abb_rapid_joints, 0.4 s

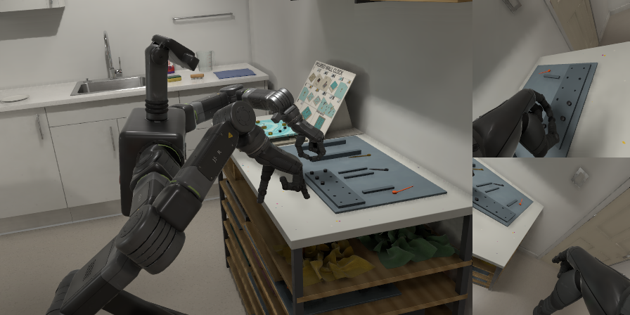R joints 129 91 -82 135 92 -92 45, 340 -339 185, 0 1 -100, 100 0 0, 65, tips 15 -9 124, 15 99 126, 7 44 74, -10 40 66, -21 39 60. L joints 100 46 -84 112 71 -68 42, 512 112 82, 1 0 -100, -88 47 -1, 2, tips 17 -34 106, 20 -57 108, 7 -45 63, -10 -42 56, -22 -42 51. Torso joints 209. Base. Camera 181 -1267 645, 6 93 -36, 99 -9 -7
T_ROB_R: MoveAbsJ [129.2,90.7,-82.1,134.9,92.4,-91.9,44.5], vmax, fine, tool0;
T_ROB_R: g_MoveTo 64.9;
T_ROB_R: Set_thumb [15.4,-8.8,124.1];
T_ROB_R: Set_index [15.0,98.5,125.9];
T_ROB_R: Set_middle [6.5,43.6,74.4];
T_ROB_R: Set_ring [-9.6,40.3,65.7];
T_ROB_R: Set_little [-21.4,39.3,59.6];
T_ROB_L: MoveAbsJ [100.4,45.7,-83.8,112.4,70.6,-68.2,42.4], vmax, fine, tool0;
T_ROB_L: g_MoveTo 1.9;
T_ROB_L: Set_thumb [17.1,-34.1,106.4];
T_ROB_L: Set_index [19.6,-56.9,108.1];
T_ROB_L: Set_middle [6.5,-45.1,62.6];
T_ROB_L: Set_ring [-10.4,-42.0,56.0];
T_ROB_L: Set_little [-21.9,-41.6,50.6];
Set_torso [208.9];
Set_base [0.0,0.0,0.0];

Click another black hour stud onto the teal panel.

T_ROB_R: MoveAbsJ [129.1,90.8,-82.2,135.0,92.2,-91.8,44.5], vmax, fine, tool0;
T_ROB_R: g_MoveTo 64.6;
T_ROB_R: Set_thumb [15.3,-8.9,124.3];
T_ROB_R: Set_index [14.9,102.5,125.0];
T_ROB_R: Set_middle [6.6,43.7,73.7];
T_ROB_R: Set_ring [-9.7,40.3,65.1];
T_ROB_R: Set_little [-21.2,39.4,59.6];
T_ROB_L: MoveAbsJ [99.8,63.6,-82.6,119.0,77.3,-65.7,31.8], vmax, fine, tool0;
T_ROB_L: g_MoveTo 0.0;
T_ROB_L: Set_thumb [18.8,-41.7,103.2];
T_ROB_L: Set_index [20.4,-48.9,103.8];
T_ROB_L: Set_middle [6.6,-44.3,63.1];
T_ROB_L: Set_ring [-10.6,-42.2,55.8];
T_ROB_L: Set_little [-21.5,-41.6,50.5];
Set_torso [209.8];
Set_base [0.0,-0.2,0.0];
